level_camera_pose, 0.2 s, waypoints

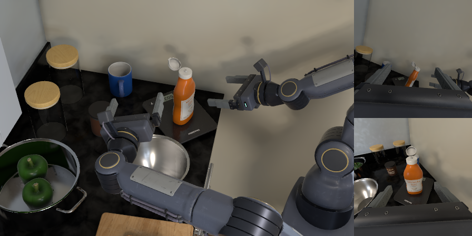R 156 946 1027, -79 40 47, 51 0 86, 105. L -73 810 834, 15 4 99, 94 -32 -13, 110. Camera 1142, 2 72 69, 100 -3 0
R539737507421540547551500586105 L482703459515504599594468487110

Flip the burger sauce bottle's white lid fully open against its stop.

done
